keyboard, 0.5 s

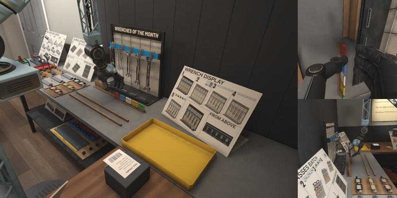R -201 500 1043, 27 91 32, 58 -42 69, 14, tips 0 -10 175, 30 27 179, 0 27 179, -30 27 179. Camera 1437, 1 48 88, 100 -3 0

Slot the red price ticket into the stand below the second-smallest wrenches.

> f37 w1 x1
